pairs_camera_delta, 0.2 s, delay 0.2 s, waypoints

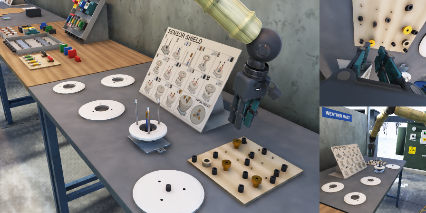R 236 37 950, -12 83 54, -89 15 -43, 24. Camera 555, 0 -90 -43

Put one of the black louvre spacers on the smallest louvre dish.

position x=+71 y=+51 z=-4 rotation rx=-7.4 ry=+3.8 rz=-5.1
